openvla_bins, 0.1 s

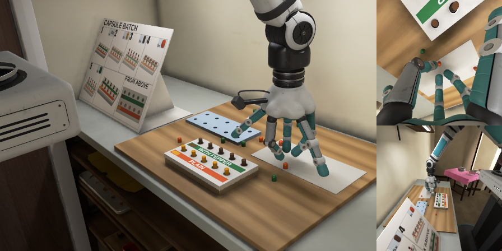R 205 53 795, 8 90 42, 78 -32 54, 20, tips 0 -18 146, 113 -36 129, 11 15 146, -11 15 147, -113 -36 129. Base. Camera 451, -8 -91 -41

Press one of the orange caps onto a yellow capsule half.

128 133 130 128 128 128 30 128 128 128 128 128 128 128 128 128 128 128 128 128 128 128 128 128 128
